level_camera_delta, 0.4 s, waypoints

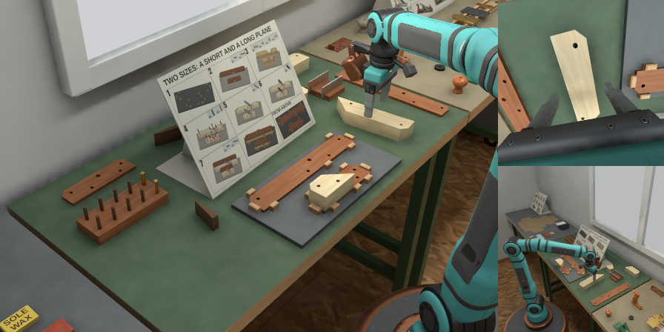R 334 812 1364, 0 100 0, -58 0 -82, 84. Base. Camera 1730, 0 60 80, 100 1 0

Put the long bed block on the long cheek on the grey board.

R499538500500501500500 B500500500
